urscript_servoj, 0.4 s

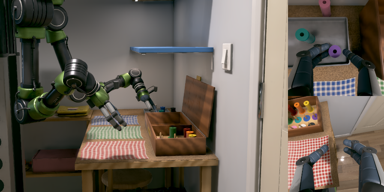R joints 49 -13 136 61 -115 63, 394 -358 145, 61 -4 -79, -8 -100 -1, 38, tips 0 -29 146, 12 27 146, -12 27 147. L joints 25 10 96 50 -102 59, 583 322 43, 49 -7 -87, -13 -99 0, 35, tips 0 26 146, 12 -25 147, -12 -26 147. Torso joints 578. Base. Camera 383 -1587 410, 7 99 -14, 100 -8 -1
servoj([0.8624, -0.2240, 2.3709, 1.0662, -2.0136, 1.1027]) # right
rq_move(178) # right
set_thumb([0.000, -0.029, 0.146]) # right
set_index([0.012, 0.027, 0.146]) # right
set_middle([-0.012, 0.027, 0.147]) # right
servoj([0.4359, 0.1744, 1.6794, 0.8733, -1.7801, 1.0376]) # left
rq_move(185) # left
set_thumb([0.000, 0.026, 0.146]) # left
set_index([0.012, -0.025, 0.147]) # left
set_middle([-0.012, -0.026, 0.147]) # left
set_torso([0.578])
set_base([0.000, 0.000, 0.0000])

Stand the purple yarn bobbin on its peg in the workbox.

rq_move(238) # left
set_thumb([0.000, 0.016, 0.146]) # left
set_index([0.012, -0.015, 0.147]) # left
set_middle([-0.012, -0.017, 0.147]) # left
set_base([0.000, 0.000, -0.0002])
